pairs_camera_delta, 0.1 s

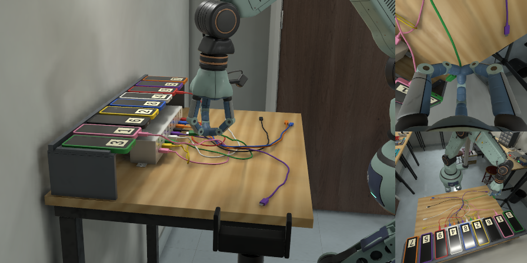R 22 7 1085, -7 95 31, 16 32 -93, 0, tips 0 -9 133, 6 3 133, -4 3 133. Base. Camera 474, 1 -95 -31

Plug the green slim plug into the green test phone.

position x=-42 y=+13 z=-8 rotation rx=-0.2 ry=-6.3 rz=-1.6 grip=+13 thumb thumb_x=+0 thumb_y=+16 thumb_z=-13 index index_x=-21 index_y=-12 index_z=-20 middle middle_x=+21 middle_y=-13 middle_z=-22
